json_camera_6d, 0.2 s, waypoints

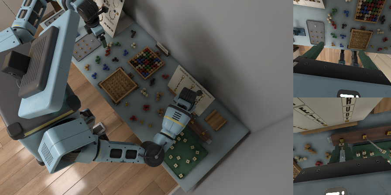R 196 64 1272, 3 33 94, 71 66 -25, 15. L -245 -309 1195, 3 33 94, 58 77 -29, 110. Base. Camera 1310, -3 -33 -94
{"right": {"position": [0.196, 0.064, 1.272], "rotation": [0.708, -0.674, 0.214, 0.706, 0.661, -0.254], "gripper": 0.015}, "left": {"position": [-0.245, -0.309, 1.195], "rotation": [0.818, -0.552, 0.166, 0.575, 0.767, -0.286], "gripper": 0.110}, "base": [0.000, 0.000, 0.000]}

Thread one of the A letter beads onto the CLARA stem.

{"right": {"position": [0.197, 0.071, 1.296], "rotation": [0.713, -0.666, 0.217, 0.701, 0.668, -0.251], "gripper": 0.000}, "left": {"position": [-0.245, -0.309, 1.194], "rotation": [0.818, -0.552, 0.166, 0.575, 0.767, -0.286], "gripper": 0.110}, "base": [0.000, 0.000, -0.001]}
